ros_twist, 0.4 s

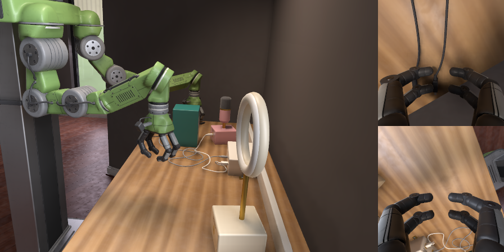R 495 -331 900, 0 0 -100, -86 51 0, 26, tips 19 -21 131, 18 21 130, -18 21 130, -18 -21 131. L 552 533 772, 0 0 -100, -78 63 0, 28, tips 18 22 131, 18 -21 131, -18 -22 130, -18 22 130. Base. Camera 648 -1212 1292, -6 95 -30, 100 8 4

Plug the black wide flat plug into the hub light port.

right_twist: {linear: {x: 0.000, y: 0.000, z: 0.000}, angular: {x: 0.00, y: 0.00, z: 0.00}}
right_gripper: {position: 0.026}
right_thumb: {thumb_x: 0.000, thumb_y: 0.000, thumb_z: 0.000}
right_index: {index_x: 0.000, index_y: 0.000, index_z: 0.000}
right_middle: {middle_x: 0.000, middle_y: 0.000, middle_z: 0.000}
right_ring: {ring_x: 0.000, ring_y: 0.000, ring_z: 0.000}
left_twist: {linear: {x: -0.023, y: 0.020, z: 0.000}, angular: {x: 0.00, y: 0.00, z: 0.00}}
left_gripper: {position: 0.027}
left_thumb: {thumb_x: 0.000, thumb_y: 0.000, thumb_z: 0.000}
left_index: {index_x: 0.000, index_y: 0.000, index_z: 0.000}
left_middle: {middle_x: 0.000, middle_y: 0.000, middle_z: 0.000}
left_ring: {ring_x: 0.000, ring_y: 0.000, ring_z: 0.000}
cmd_vel: {linear: {x: 0.000, y: 0.000}, angular: {z: 0.000}}
